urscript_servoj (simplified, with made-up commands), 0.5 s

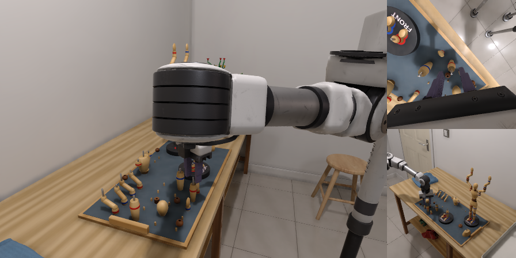R joints -51 99 101 129 90 75 43, 600 -79 105, -1 -2 -100, -86 50 0, 36. Torso joints 670. Base. Camera 395 523 486, 30 -89 -34, -94 -33 1
servoj([-0.8944, 1.7210, 1.7702, 2.2555, 1.5659, 1.3093, 0.7539])
rq_move(171)
set_torso([0.670])
set_base([0.000, 0.000, 0.0000])

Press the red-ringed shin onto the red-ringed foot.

servoj([-0.8633, 1.6556, 1.8913, 2.2258, 1.6887, 1.2529, 0.7330])
